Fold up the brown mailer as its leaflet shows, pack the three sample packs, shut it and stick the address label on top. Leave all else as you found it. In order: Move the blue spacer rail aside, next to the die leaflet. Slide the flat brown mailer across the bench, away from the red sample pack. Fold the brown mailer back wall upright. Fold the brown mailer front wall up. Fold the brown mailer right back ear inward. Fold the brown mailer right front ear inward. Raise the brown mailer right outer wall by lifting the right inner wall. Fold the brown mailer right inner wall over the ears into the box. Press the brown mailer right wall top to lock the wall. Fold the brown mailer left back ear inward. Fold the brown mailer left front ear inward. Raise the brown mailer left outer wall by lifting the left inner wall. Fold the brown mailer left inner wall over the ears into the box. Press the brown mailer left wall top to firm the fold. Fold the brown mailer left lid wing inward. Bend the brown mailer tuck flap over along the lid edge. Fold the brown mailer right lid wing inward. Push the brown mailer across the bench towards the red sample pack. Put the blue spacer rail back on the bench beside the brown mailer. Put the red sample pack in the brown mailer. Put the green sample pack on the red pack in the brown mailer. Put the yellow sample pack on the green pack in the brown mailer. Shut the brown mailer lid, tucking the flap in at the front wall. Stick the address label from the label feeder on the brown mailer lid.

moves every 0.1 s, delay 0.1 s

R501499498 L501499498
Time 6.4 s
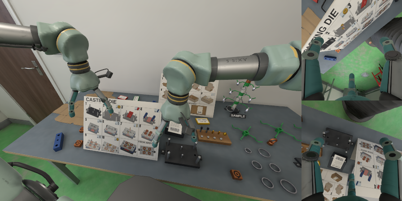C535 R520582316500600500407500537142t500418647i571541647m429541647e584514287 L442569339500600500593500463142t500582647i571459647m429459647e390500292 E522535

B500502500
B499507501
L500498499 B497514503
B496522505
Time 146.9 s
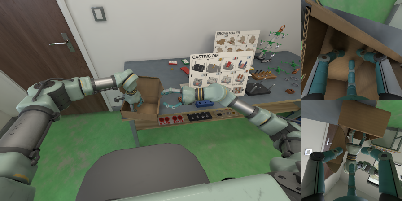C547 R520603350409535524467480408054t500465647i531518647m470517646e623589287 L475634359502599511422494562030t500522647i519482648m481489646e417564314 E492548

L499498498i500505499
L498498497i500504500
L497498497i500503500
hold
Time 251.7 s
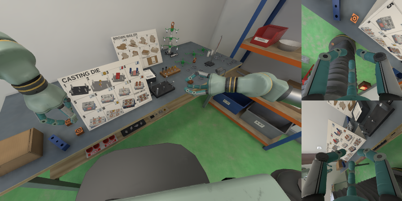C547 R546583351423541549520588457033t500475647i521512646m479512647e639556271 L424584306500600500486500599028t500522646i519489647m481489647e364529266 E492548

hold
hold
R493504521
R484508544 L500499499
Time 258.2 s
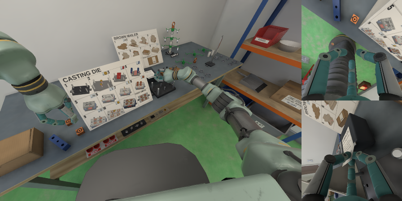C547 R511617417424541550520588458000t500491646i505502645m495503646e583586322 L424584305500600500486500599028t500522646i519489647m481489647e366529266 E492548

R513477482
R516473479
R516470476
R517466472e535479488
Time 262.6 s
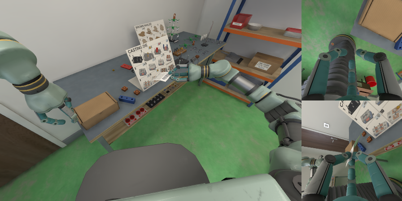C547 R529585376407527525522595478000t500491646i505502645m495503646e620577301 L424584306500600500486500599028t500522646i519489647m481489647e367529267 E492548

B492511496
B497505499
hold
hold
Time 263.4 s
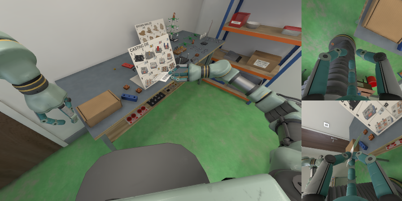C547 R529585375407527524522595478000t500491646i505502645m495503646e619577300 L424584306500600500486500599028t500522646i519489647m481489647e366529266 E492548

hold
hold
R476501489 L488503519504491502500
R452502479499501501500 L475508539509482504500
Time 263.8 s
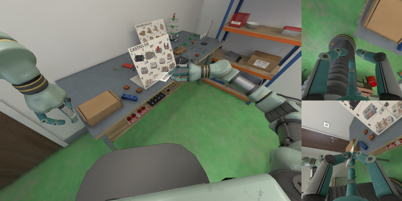C547 R529585376407527524522595478000t500491646i505502645m495503646e619577300 L424584306500600500486500599028t500522646i519489647m481489647e366529266 E492548

R432504470498501501500 L464511555512475506500
R427503469498502501500 L461513559514473507500
R426503468498501501500 L461512561514473507500
R427503468498501501500 L462513560514473507500
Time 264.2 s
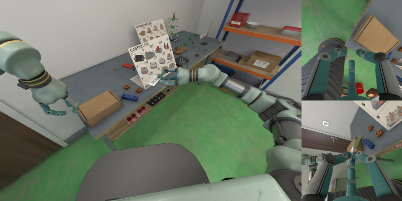C547 R511587368407527525521595476000t500491646i505502645m495503646e616578304 L415587321493599510464488592028t500522646i519489647m481489647e366531268 E492548

R431503469498501501500 L464511558513474507500
R435503470498501501500 L466511554513475507500
R436503470498501501500 L474508541510481506500
R433503470497502502500 L485504524507489504500
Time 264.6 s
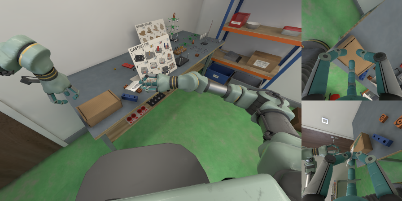C547 R487589358407527526520594474000t500491646i505502645m495503646e605576313 L402592341481596521439472575028t500522646i519489647m481489647e369534274 E492548

R430503470
R428503470498502502500
R433507479498502501500e431533509
R440513493e438523506
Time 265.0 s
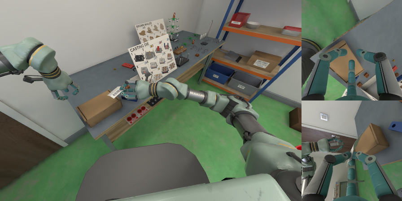C547 R463590348407526526518594471000t500491646i505502645m495503646e585590319 L398593348476594524434466567028t500522646i519489647m481489647e371535277 E492548

R449520510e448513505
R457525523500501500500e456506505
R469522524
R484513516
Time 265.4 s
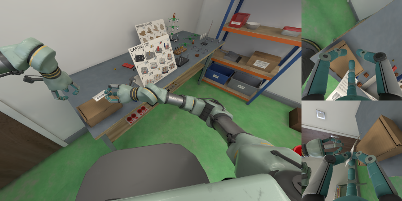C547 R444597350407526526518594469000t500491646i505502645m495503646e567596321 L398593348476594524434466566028t500522646i519489647m481489647e371535277 E492548

hold
hold
R501498499
hold
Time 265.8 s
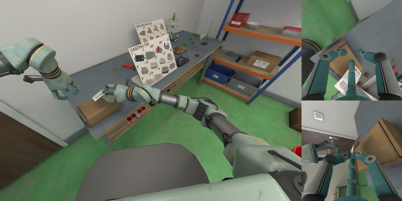C547 R440600354407526527517594470000t500491646i505502645m495503646e562596321 L398593348476594524434466567028t500522646i519489647m481489647e371535277 E492548

hold
hold
R502499499 L502498500
L502498500
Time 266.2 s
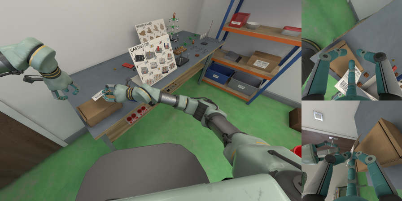C547 R440600354407526527517594470000t500491646i505502645m495503646e562596322 L398593348476594524434466567028t500522646i519489647m481489647e371535277 E492548

hold
hold
R501500499 L504500502
R498506502499500501500 L514507514
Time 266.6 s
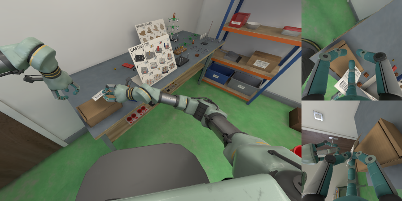C547 R440600354407526527517594470000t500491646i505502645m495503646e562596322 L398593348476594524434466567028t500522646i519489647m481489647e371535277 E492548

R495513504497500501500 L526515528
R494518505497500501500 L536521539
R495519504497500501500 L539524543
R497518502 L537525540
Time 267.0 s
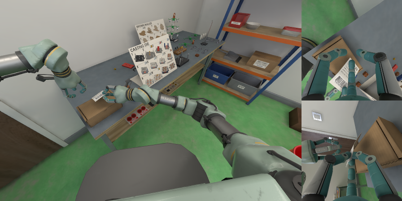C547 R439604355407526526517593467000t500491646i505502645m495503646e561597321 L405597356476594524434466567028t500522646i519489647m481489647e377537286 E492548

R499515499 L532526533
R501514498 L521529521e524518524
R501513497 L511530510
R501509498 L504522502
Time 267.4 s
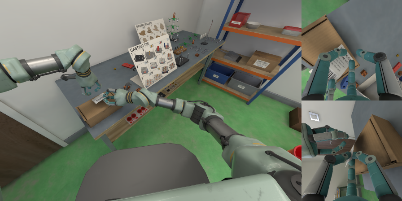C547 R438610356407526526516593466000t500491646i505502645m495503646e559600319 L415606368476594524434466567028t500522646i519489647m481489647e388542297 E492548

hold
hold
L501500498
hold
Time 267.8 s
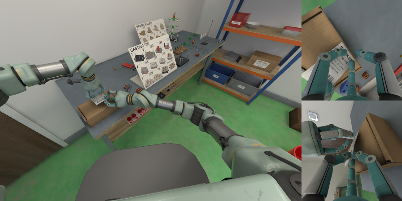C547 R438613356407526526516593466000t500491646i505502645m495503646e560601319 L416612369476594524434466567028t500522646i519489647m481489647e389545299 E492548

hold
R502498498 L501503499
R502498497 L501507499
L501510499
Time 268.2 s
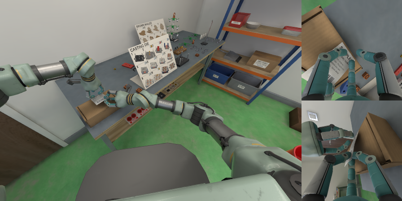C547 R438613356407526526516593466000t500491646i505502645m495503646e560601319 L416613368476594524434466567028t500522646i519489647m481489647e389546298 E492548

R502499498 L501510499
L501508499
L501506499
hold
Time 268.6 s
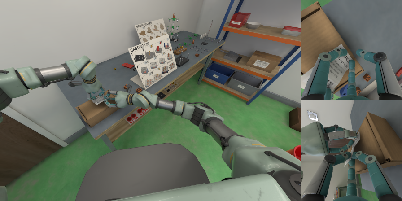C547 R438613355407526526516593466000t500491646i505502645m495503646e560601318 L416616369476594524434466567026t500522646i518490646m481490646e389548299 E492548

Li502498501
hold
Lm498497501
Li502497502m498497502
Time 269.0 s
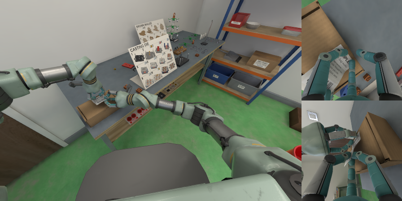C547 R438613356407526526516593466000t500491646i505502645m495503646e560601319 L416617369476594525434465566025t500522646i518491646m482491646e389548299 E492548

hold
Rt500506497i493497496m508495495 Li503496502m498496502
Rt500500499i499500500m501500500
Rt500498500i501501500m499501500 Lm497496502
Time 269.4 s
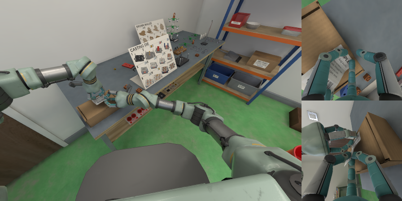C547 R438613356407526526516593466000t500491646i506502645m495503646e560601319 L416617369476594525434465566025t500522646i518491646m482491646e389548299 E492548

Rt500498500i502501500m498501500 Li503495502m497496502
Rt500497500i503502500m497501499 Li504495502m496495502
R501499499t500496500i506503500m495503499
Rt500497500i507504501m495503500
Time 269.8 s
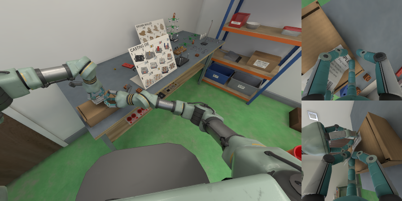C547 R438612356407526526516593466004t500488646i507503645m492505647e560601319 L416616369476594525434465566025t500522646i518490646m482490646e389548299 E492548

Rt500499500i508505501 Lm496495502
Ri508504502 Li505495503m496495503
Ri508503502 Lm495495503
Ri508502502
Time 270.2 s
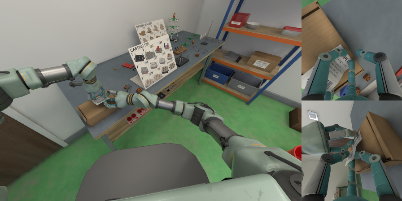C547 R438612355407526526516593466012t500485646i510508645m488508646e560601319 L416616369476594525434465566026t500522646i518490646m482490646e389548299 E492548

Ri501500501 Li505494503
R505498495i498499500 Lm494494503
R513498487i496498500 Li506494503
R521500479
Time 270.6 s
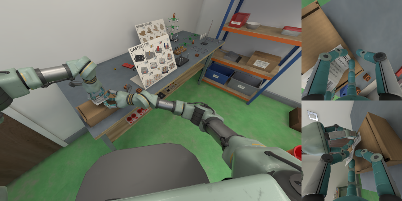C547 R438612355407526526516593466017t500485646i516509647m486508647e560602319 L416616369476594525434465566026t500522646i518490646m482489646e389548299 E492548

R526503473e527515486
R523508472501499498500e524510488 Lm493495502
R515516474501496495500
R504524477502493492500
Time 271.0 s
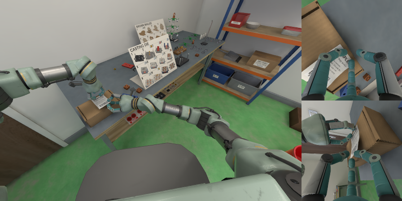C547 R445613348407526526517593466014t500485646i513507647m487508647e568606314 L416616369476594525434465566026t500522646i518489647m482489647e389548299 E492548

R496530479503490489500 Li506495502
R491529484503491489500 Lm493495503
R489522492503493491500 Li507495502
R488512500502495494500 L502503496
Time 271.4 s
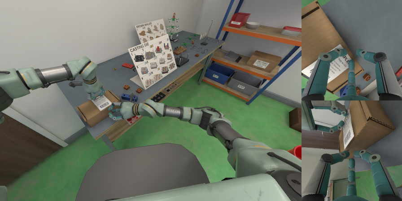C547 R446623341408535519529591471014t500485646i513507647m487508647e568604316 L416617369476594525434465566027t500522646i518489647m481489646e389548299 E492548

R487505507 L505503492
R490500508 L510503487m493495503
R494499505500500500500 L514503483
L517503481
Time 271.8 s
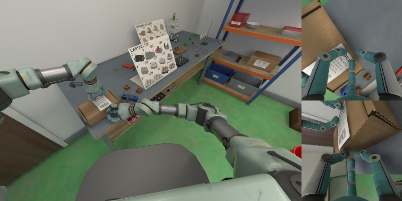C547 R442627342410540515535590474014t500486646i513507647m487508647e564600319 L418617368476594525434465566029t500522646i520490647m479490647e389548299 E492548

R499499501 L518504481i504494502m497494502
Rt500497502 L518504481m498494502
Rt500496502 L518504481i502495501m499494501
L518504480i501494501
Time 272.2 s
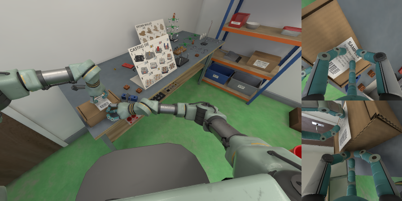C547 R441627342409540515535590474012t500488645i513507647m487508647e563600320 L423617363476594525434465566031t500522646i522489647m478490648e388548299 E492548

Rt500494503 L518505480m499493501
L518504480i500494502m500493501
Rt500493503 L518504480
L515504483i500495501
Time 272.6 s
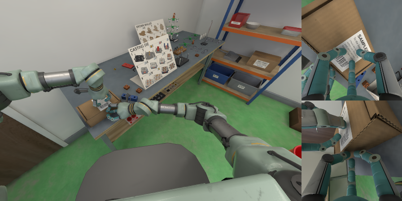C547 R441627342409540515535590474012t500488646i513507647m487508647e563600320 L429617357476594525434465566030t500522646i521488647m479489647e389548299 E492548

Rt500493503 Li500495501m499495501
Rt500492503
Lm499496501
Rt500492503
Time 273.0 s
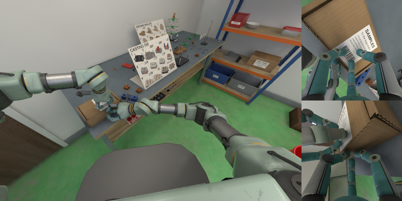C547 R441627342409540515535590474013t500487646i513507647m487508647e563600320 L432617353476594525434465566029t500522646i519488647m480488647e389547300 E492548

Rt500492504
R501499499t500487503i504502500m497502500 L500501497t500505500i505493501m495494501
R507499493t500477502i511507500m489506500 L500490498t500513500i514488501m486489501
R516497486t500468501i518511500m483510500 L498478495t500517500i521484500m479485500
R527488487t500464498i518511500m482510500e528498497 L490468484i521487499m480487499
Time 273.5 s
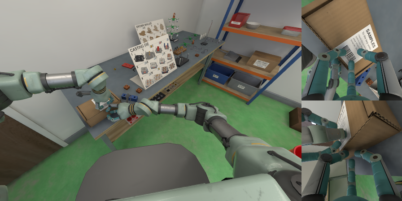C547 R442627342410540515535590474023t500479647i516509647m484510647e564600319 L432617353476594524434466567038t500527647i522485647m477485647e390547300 E492548

R537479492t500488498e536487501 L481463469i507499499m493498499
R544469501t500503499m493504500e542474506 L473464458i499504500m502504500
R546464507t500510501e544465507 L469464454i495506500
R547462511t500507501 L467465453
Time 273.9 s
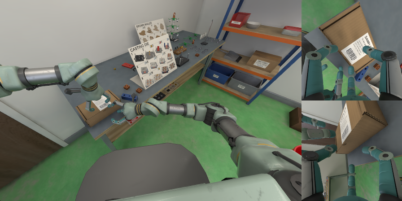C547 R452622339410540516535590474067t500453646i533520647m467519647e575598318 L427606345476594525434465566070t500540647i538476647m462476647e383540293 E492548

R545463512t500503500 L467466453m502502500
R532474508 L468466453
R517485503 L470468455
L479476467
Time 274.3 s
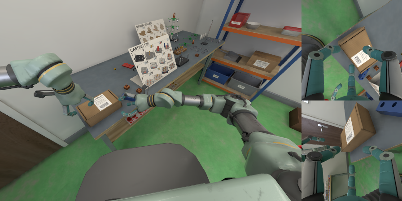C547 R467610343410540516535590474064t500460647i534520647m466520647e589586319 L416595330476594525434465566064t500540647i535480647m465480647e371534277 E492548

hold
hold
hold
L501499500
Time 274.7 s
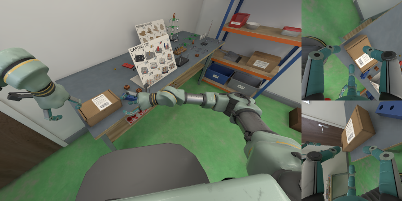C547 R468609344410540516535590474064t500460647i534520647m466520647e591585320 L410589322476594525434466567063t500540647i535480647m466480647e367532269 E492548

hold
hold
hold
hold
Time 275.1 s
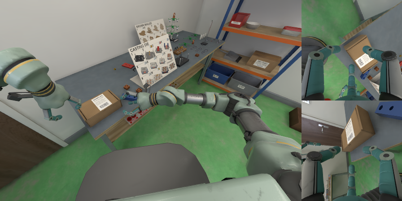C547 R468609343410540515535590474064t500460647i534520647m466520647e590585319 L410589322476594524434466567063t500540647i535480647m466480647e366532268 E492548

hold
hold
hold
hold
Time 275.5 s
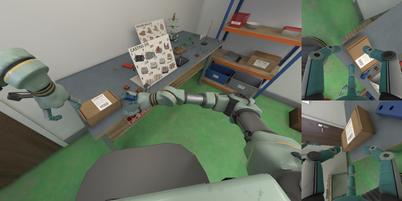C547 R468609344410540515535590474064t500460647i534520647m466520647e590585319 L410589322476594524434466567063t500540647i535480647m466480647e366532268 E492548

hold
hold
hold
hold
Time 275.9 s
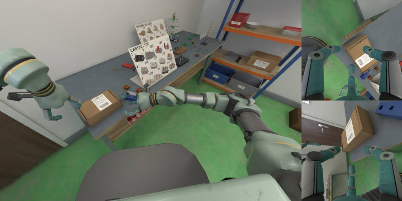C547 R468609344410540515535590474064t500460647i534520647m466520647e590585319 L410589322476594524434466567063t500540647i535480647m466480647e366532268 E492548

done
